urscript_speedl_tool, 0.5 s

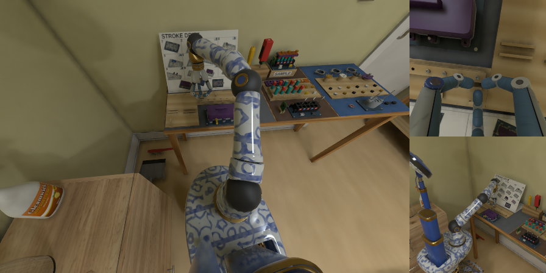R -18 524 605, 9 98 -19, -95 14 29, 16, tips 0 -16 133, 13 8 133, -14 8 133. Base. Head -14 57. Camera 563, 0 84 54, 100 0 0

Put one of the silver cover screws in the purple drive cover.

speedl(in_tool([0.001, -0.001, 0.021, 0.00, 0.00, 0.00]), a=5)
rq_move(226)
set_thumb([0.000, 0.000, 0.000])
set_index([0.000, 0.000, 0.000])
set_middle([0.000, 0.000, 0.000])
set_base([0.000, 0.000, 0.000])
set_head([0.00, 0.00])
